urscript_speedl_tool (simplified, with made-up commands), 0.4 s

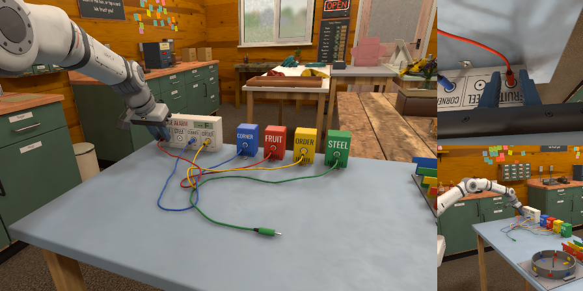R -185 267 762, 19 86 47, -93 0 37, 26. Camera 312, -2 37 93, 100 4 0

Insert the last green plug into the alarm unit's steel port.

speedl(in_tool([0.007, 0.000, -0.020, 0.00, 0.00, 0.00]), a=5)
rq_move(195)
